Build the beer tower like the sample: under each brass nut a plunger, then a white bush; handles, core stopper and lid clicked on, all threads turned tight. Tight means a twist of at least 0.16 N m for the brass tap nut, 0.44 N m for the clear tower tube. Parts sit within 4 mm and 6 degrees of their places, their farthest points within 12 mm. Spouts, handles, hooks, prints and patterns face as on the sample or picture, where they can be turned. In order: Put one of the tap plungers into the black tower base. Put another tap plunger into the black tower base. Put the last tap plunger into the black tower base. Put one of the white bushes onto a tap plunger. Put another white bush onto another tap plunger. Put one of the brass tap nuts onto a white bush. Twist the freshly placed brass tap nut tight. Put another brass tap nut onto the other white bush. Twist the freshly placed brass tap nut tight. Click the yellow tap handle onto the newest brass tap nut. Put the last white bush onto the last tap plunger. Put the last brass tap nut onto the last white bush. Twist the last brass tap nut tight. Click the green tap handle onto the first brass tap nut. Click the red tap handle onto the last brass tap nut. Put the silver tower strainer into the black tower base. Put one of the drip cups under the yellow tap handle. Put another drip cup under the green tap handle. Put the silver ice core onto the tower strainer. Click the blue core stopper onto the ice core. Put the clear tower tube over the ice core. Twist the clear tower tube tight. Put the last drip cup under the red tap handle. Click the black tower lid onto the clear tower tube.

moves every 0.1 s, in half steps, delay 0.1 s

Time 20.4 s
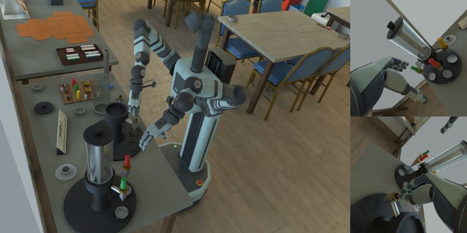C541 R487737512499600498499498400000t513532605i521543605m505546605r492535551e481667605 L512698435500600500585500553080t513510603i518411604m503411605r489410602e589664481

Rt500499500i500501500m500501500
R502500504
Rt500499500i500502500
Rt500499500i500502500m500501500
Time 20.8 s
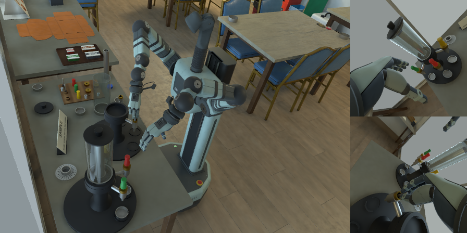C541 R487738512499600498499498400002t513531605i521544605m505547606r492535551e481668605 L512698436500600500585500553080t513510603i518411604m503411605r489410602e589664481

Rt500497500i500504500m500503500
Rt500494500i500509500m500508500r500500501
Rm500506500r500499503
Rm500503500
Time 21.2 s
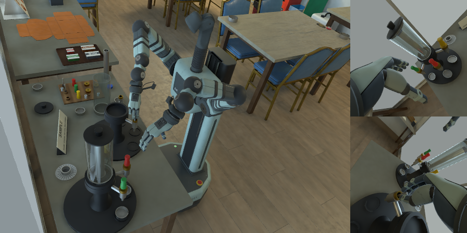C541 R487738512499600498499498400013t513526605i521551605m505553606r492535552e481668605 L512698436500600500585500553080t513510603i518411604m503411605r489410602e589664481

Rr500499503
Ri499500500
Rt500500499
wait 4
R500478502
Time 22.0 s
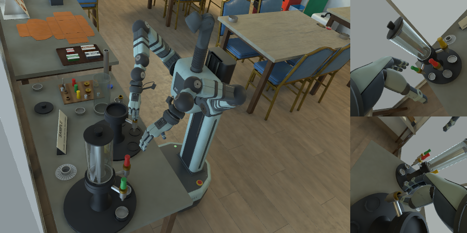C541 R487738512499600498499498400015t513525604i520553605m505553606r492534555e481668605 L512698436500600500585500553080t513510603i518411604m503411605r489410602e589664481

R498460504t499499500i500502500m500501500
R485462509500504500500
R468476517500510500500
R437486529500516500500
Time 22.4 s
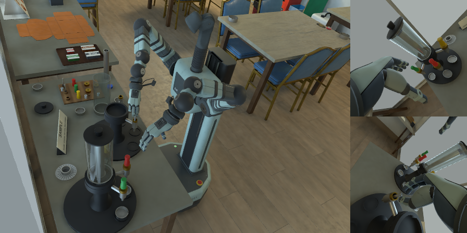C541 R485732513499600498497498400017t512524604i520554605m505554606r492534555e482666608 L512698436500600500585500553080t513510603i518411604m503411605r489410602e589664481

R412492541500520500500
R399496550500522500500e476514542
R397498554500522500500e474518542
R399504556500522500500
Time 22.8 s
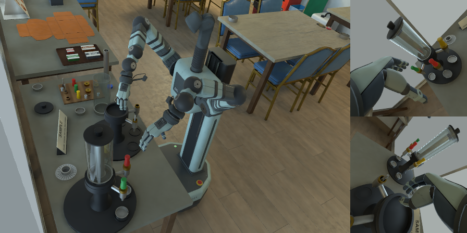C541 R467731522499600498483498402018t512524604i520555605m505554606r492534555e478668617 L512698436500600500585500553080t513510603i518411604m503411605r489410602e589664481

R401506558500520500500
R403508560500520500500
R402510562500520500500
R406512564502520500500
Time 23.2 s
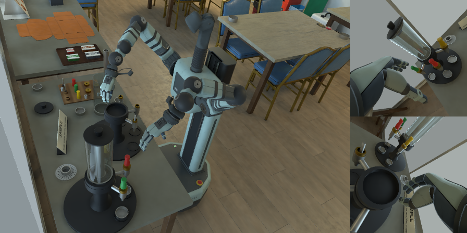C541 R446733534499600498468498405018t512524604i520555605m505554606r492534555e475671625 L512698436500600500585500553080t513510603i518411604m503411605r489410602e589664481

R406516566502520500500
R408518569500520502500
R410520569500518502500
R412522571500518500500
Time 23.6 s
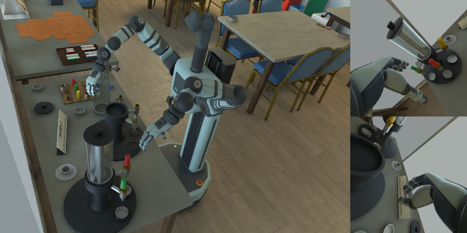C541 R427736548499600499455498411018t512524604i520555605m505554606r492534555e472675631 L512698436500600500585500553080t513510603i518411604m503411605r489410602e589664481

R414524571500520500500e480532518
R416528573500520500500
R417530575500520500500
R421532576500520500500
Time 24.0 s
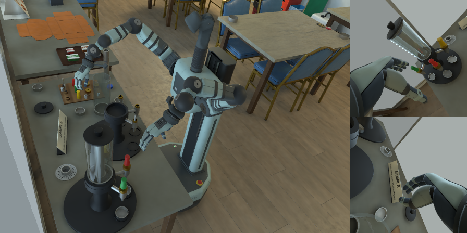C541 R409742563499600499443499418018t512524604i520555605m505554606r492534555e469681635 L512698436500600500585500553080t513510603i518411604m503411605r489410602e589664481

R423534578500520500500
R427538580500520500500
R429540580500522500500
R433542581500522500500
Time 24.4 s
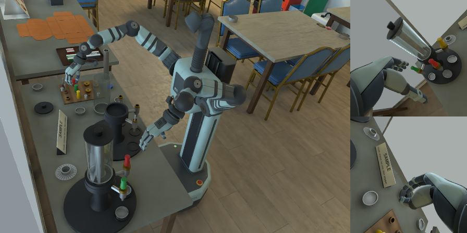C541 R393750579500600499432499427018t512524604i520555605m505554606r492534555e466687637 L512698436500600500585500553080t513510603i518411604m503411605r489410602e589664481

R435544581502522502500
R439550583502522502500
R443554584500522500500
R449556580500524500500
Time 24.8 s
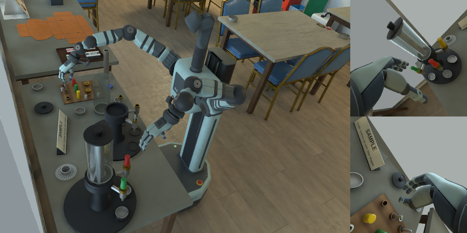C541 R379760596500600500421500439018t512524604i520555605m505554606r492534555e462696637 L512698436500600500585500553080t513510603i518411604m503411605r489410602e589664481

R460556571500524500500
R476548548500518500500
R490538525
R497520508500504502500
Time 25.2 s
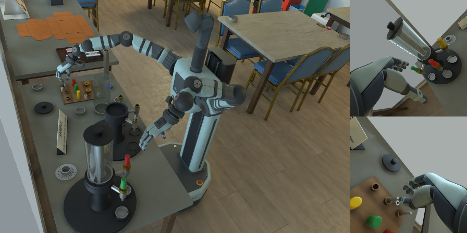C541 R372771609500600500413500451018t512524604i520555605m505554606r492534555e459704637 L511698436500600500585500553080t513510603i518411604m503411605r489410602e589664481

R502506502
hold
hold
hold
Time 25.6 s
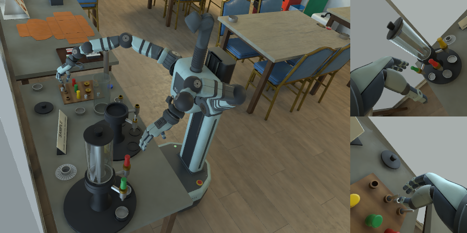C541 R371773610499600500413500452018t512524604i520555605m505554606r492534555e459705637 L512698436500600500585500553080t513510603i518411604m503411605r489410602e589664481

hold
R504498498
R506498497
hold
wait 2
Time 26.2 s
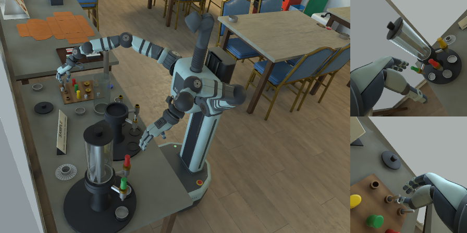C541 R372773609499600500413500451018t512524604i520555605m505554606r492534555e460705637 L512698436500600500585500553080t513510603i518411604m503411605r489410602e589664481

R504514502
R504528502
R504536502
R502532500
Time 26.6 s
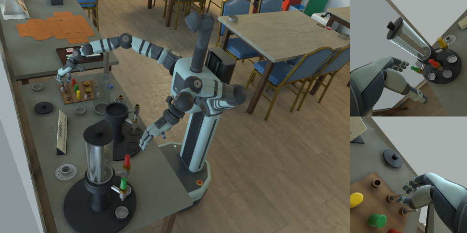C541 R372778609500600500413500451018t512524604i520555605m505554606r492534555e459707637 L512698436500600500585500553080t513510603i518411604m503411605r489410602e589664481

R502520500
hold
hold
Rt500501500i500498500m500498500
Rt500504500i500495500m500494500
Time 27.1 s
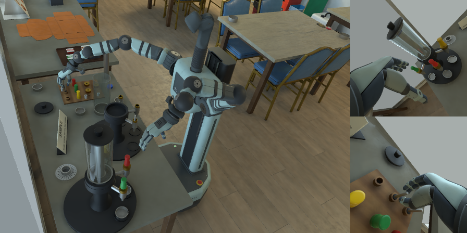C541 R372781609499600500413500451017t512524604i520554605m505554606r492534555e459709637 L512698436500600500585500553080t513510603i518411604m503411605r489410602e589664481

hold
R504500500t500504501i500495500m500494500
Rt500504501i500495500m500494500
Rt500504500i500495500m500494500
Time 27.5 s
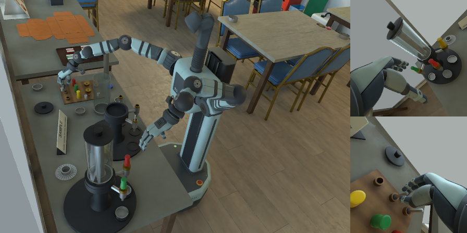C541 R372781609500600500413500451007t512529605i520549606m505547606r492534555e459709637 L512698436500600500585500553080t513510603i518411604m503411605r489410602e589664481

Rt500506500i500494500m500495500
Rt500507499i500495499m500497499
Rt500505499i500498499
Rt501505497i499498498m500498498r500500498
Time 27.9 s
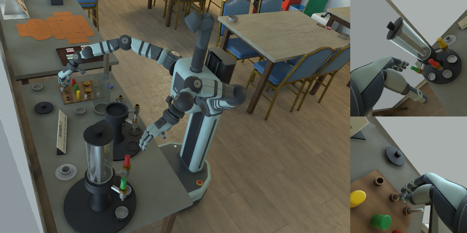C541 R372781609499600500413500451000t512532605i520545606m505543606r492534555e459709637 L512698436500600500585500553080t513510603i518411604m503411605r489410602e589664481

Rt501505498
Rr500500497
Rt501504499
hold
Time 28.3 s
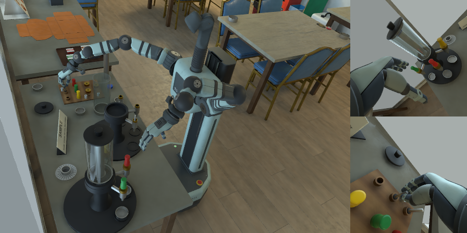C541 R372781609499600500413500451000t512532604i520546605m505542605r492534552e459709637 L512698436500600500585500553080t513510603i518411604m503411605r489410602e589664481

hold
R502480500
R502462500500498500500i499496499r500501499
R509450489500494500500
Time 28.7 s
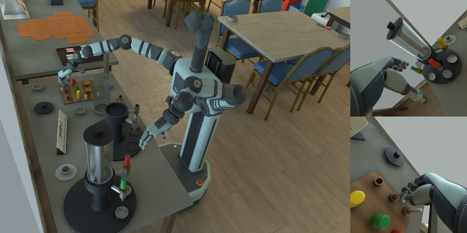C541 R372777609500600500413500451000t513532604i520546605m505542605r492534552e459707637 L511698436500600500585500553080t513510603i518411604m503411605r489410602e589664481

R516446475500490500500
R528438454500482500500e508466499
R539430437500476500500m500500501e510462499
R550428430500472500500e514456499
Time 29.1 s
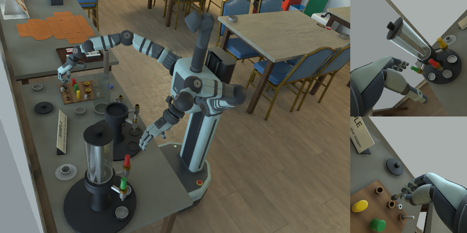C541 R377765600500600500419500441000t513532605i520546606m505542605r492535551e461699638 L511698436500600500585500553080t513510603i518411604m503411605r489410602e589664481

R558430429500474500500
R562434429500474500500
R566438431500476502500
R570440434498476500500
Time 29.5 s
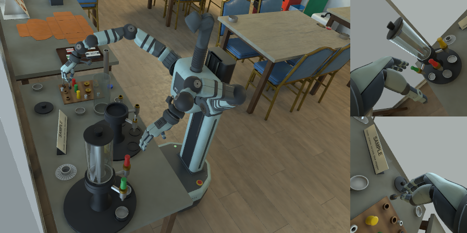C541 R389752585499600500431499427000t513532604i520546606m505543606r492535551e465689638 L512698436500600500585500553080t513510603i518411604m503411605r489410602e589664481

R574440434498476500500
R576444436500476500500
R579448438500476500500
R585450443500476500500
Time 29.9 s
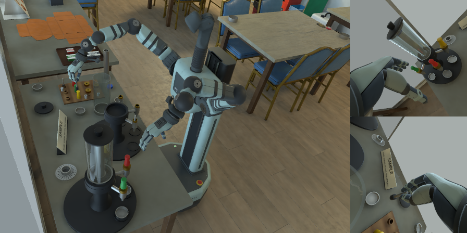C541 R404740571499600499445499416000t513532604i520546606m505543606r492535551e470681638 L512698436500600500585500553080t513510603i518411604m503411605r489410602e589664481

R587452445498476500500
R591454447498476500500
R593458450500476500500
R594460454500476500500e516480497
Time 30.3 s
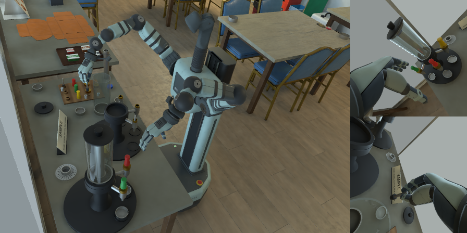C541 R422731560499600498460498408000t513532604i520546606m505543606r492535551e475674639 L512698436500600500585500553080t513510603i518411604m503411605r489410602e589664481

R596462456500476500500
R598466460498476500500
R601470462498476500500
R605474467500476498500
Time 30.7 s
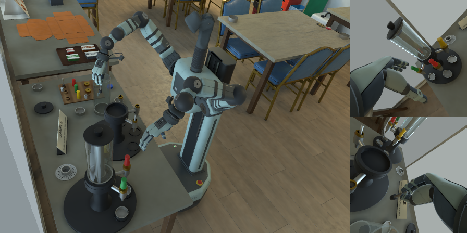C541 R442724550499600497477497403000t513532604i520546606m505543606r492535551e478670639 L512698436500600500585500553080t513510603i518411604m503411605r489410602e589664481

R607476469500476498500
R609480471498474500500
R608486477498474500500
R610492481498474500500
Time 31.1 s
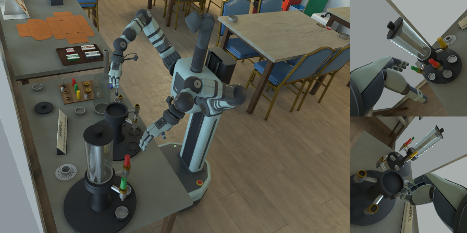C541 R465720544499600497495497400000t513532604i520546606m505543606r492535551e482666638 L512698436500600500585500553080t513510603i518411604m503411605r489410602e589664481

R608500485500474500500e503494492
R599512490500474500500
R581524495498476498500
R548532498498484498500
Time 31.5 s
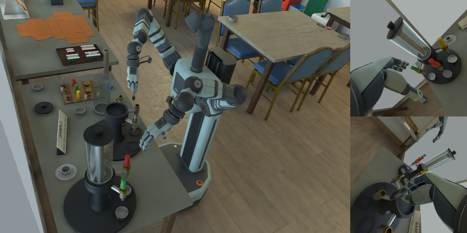C541 R485722541500600496513496401000t513532604i520546606m505543606r492535551e483665637 L512698436500600500585500553080t513510603i518411604m503411605r489410602e589664481

R520532502
R504522502
hold
hold
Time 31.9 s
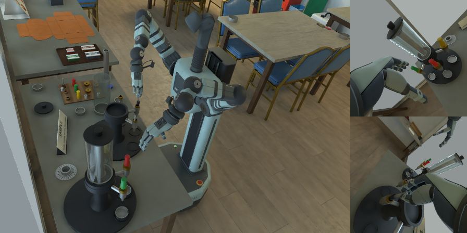C541 R487727540501600496516496401000t513532604i520546606m505543606r492535551e481666636 L512698436500600500585500553080t513510603i518411604m503411605r489410602e589664481

hold
hold
hold
R498498506
hold
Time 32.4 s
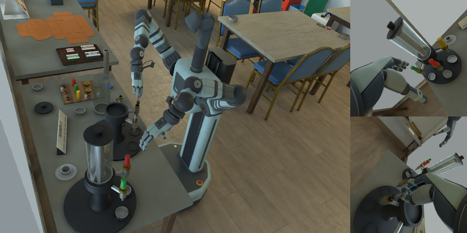C541 R487727540501600496516496401000t513532604i520546606m505543606r492535551e481666636 L512698436500600500585500553080t513510603i518411604m503411605r489410602e589664481

hold
hold
R502502500
R500506500
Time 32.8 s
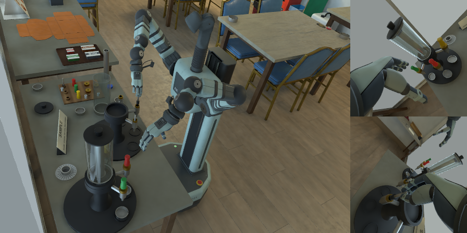C541 R487727541501600496516496401000t513532604i520546606m505543606r492535551e481666636 L512698436500600500585500553080t513510603i518411604m503411605r489410602e589664481

R500508500
R502508502
R502506502
R502506504
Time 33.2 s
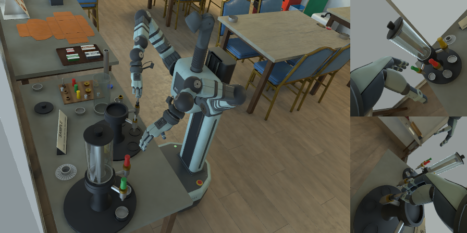C541 R487729540501600496516496401000t513532604i520546606m505543606r492535551e481667636 L512698436500600500585500553080t513510603i518411604m503411605r489410602e589664481

R502508504
R502508502
hold
R500504502
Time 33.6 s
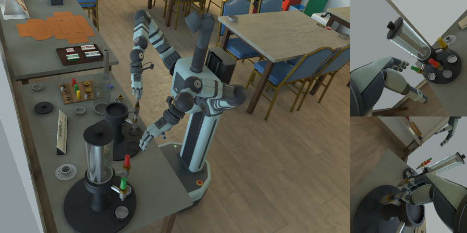C541 R487730540501600496516496401000t513532604i520546606m505542606r492535551e480667635 L512698436500600500585500553080t513510603i518411604m503411605r489410602e589664481

hold
hold
R502494504
R502486504
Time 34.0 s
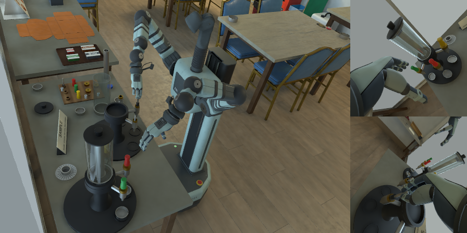C541 R487730540501600496516496401000t513532604i520546606m505543606r492535551e480667635 L512698436500600500585500553080t513510603i518411604m503411605r489410602e589664481

R500486502
hold
R502498502
hold
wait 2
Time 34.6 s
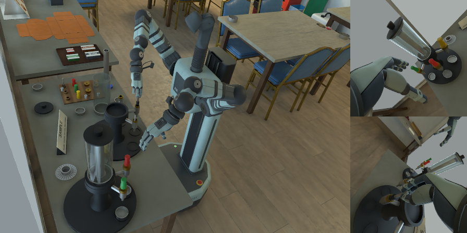C541 R487728540501600496516496401000t513532604i520546606m505543606r492535551e481666636 L512698436500600500585500553080t513510603i518411604m503411605r489410602e589664481

R500504502496500500500
R500508502494500499500
R500508504
R500508504
R502508502
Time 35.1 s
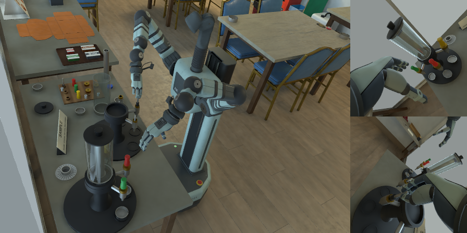C541 R487729540501600494516493402000t513532604i520546606m505543606r492535551e480668636 L512698436500600500585500553080t513510603i518411604m503411605r489410602e589664481

R502506502
hold
hold
hold
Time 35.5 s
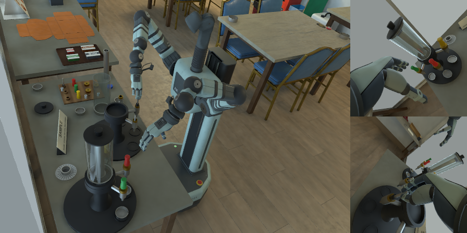C541 R487731540501600494516494401000t513532604i520546606m505543606r492535551e479668636 L512698436500600500585500553080t513510603i518411604m503411605r489410602e589664481

R502516502
R502534502
R502540502
R500534502t501502499i499497499m500499499
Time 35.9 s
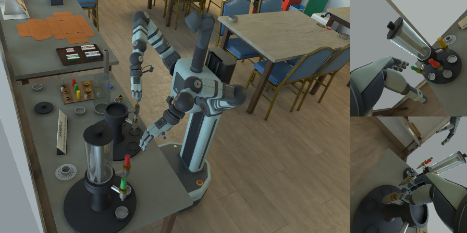C541 R487736540501600494516494401000t513532604i520546606m505543606r492535551e478669635 L512698436500600500585500553080t513510603i518411604m503411605r489410602e589664481

R500522504t500501500i500499500m500500499
Rt500499500i500501500m500501500
R502500502
Rt500499500i500501500m500502501
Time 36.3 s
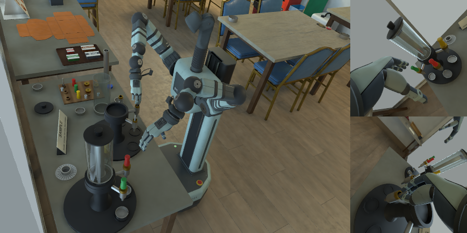C541 R487739540501600494516494402001t513531605i520547606m505543605r492535551e477670634 L512698436500600500585500553080t513510603i518411604m503411605r489410602e589664481

Rt500499500i500501500
Rt500497500i500503500m500504500
Rt500494500i499507500m500509500r500500501
Ri500505500m500509500r500499503
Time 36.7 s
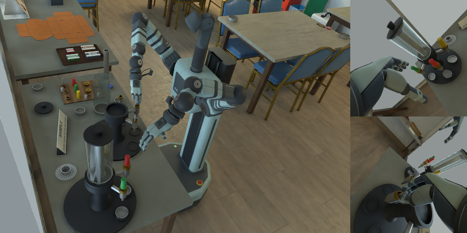C541 R487739540501600494516494401008t512528605i520550606m505547606r492535551e477670634 L512698436500600500585500553080t513510603i518411604m503411605r489410602e589664481

Rt500497500
Rr500499503
Rr500500502
hold
hold
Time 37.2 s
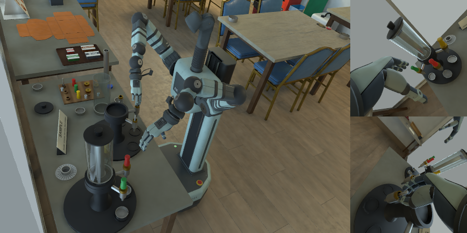C541 R487739540501600494516494401016t512525605i520554606m505554606r492534555e477670634 L512698436500600500585500553080t513510603i518411604m503411605r489410602e589664481

R502480502
R500462504t500499500
R491458507500504500500i500501500m500501500
R481468514500512500500
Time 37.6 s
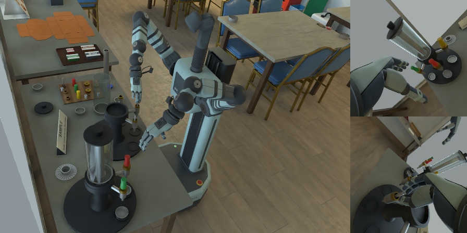C541 R486733541501600494515494401016t512525605i520554606m505554606r492534555e479669636 L512698436500600500585500553080t513510603i518411604m503411605r489410602e589664481

R457474529500522500500t500499500
R436476543500530500500e508508545
R421476554502536500500e506512549
R413480559502536500500
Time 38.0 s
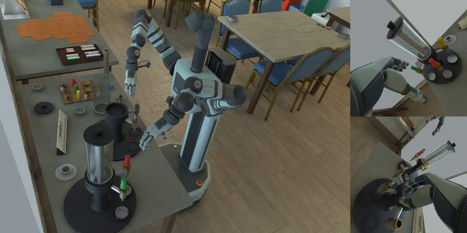C541 R474729548500600494495494400018t512524605i520554606m505555606r492534555e481670645 L512698436500600500585500553080t513510603i518411604m503411605r489410602e589664481

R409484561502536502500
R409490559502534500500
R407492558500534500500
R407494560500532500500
